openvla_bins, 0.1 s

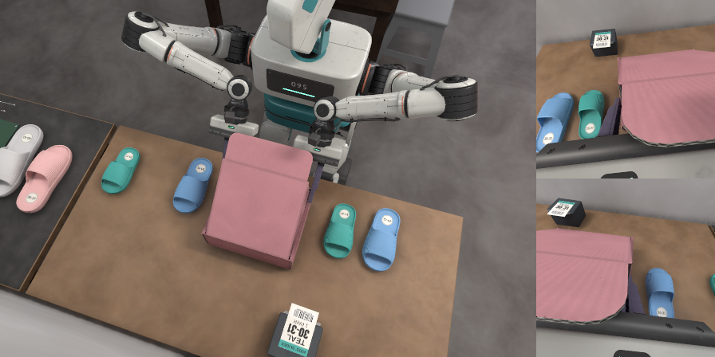R -121 -12 1164, -18 91 39, -94 -27 19, 2. L 106 51 1128, -19 90 40, -96 -26 12, 22. Base. Camera 1178, -3 -43 -90

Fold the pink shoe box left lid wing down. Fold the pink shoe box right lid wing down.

128 128 128 128 128 128 6 130 122 127 132 130 127 43 128 128 128
